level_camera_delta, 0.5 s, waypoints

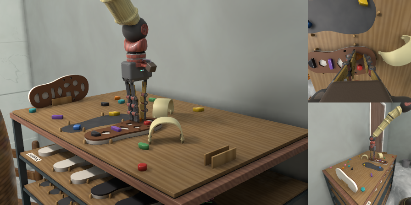R -60 315 1142, 0 100 0, 77 0 64, 24. Base. Camera 369, -1 24 97, 100 3 0

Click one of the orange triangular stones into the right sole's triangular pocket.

R499496500500500500491
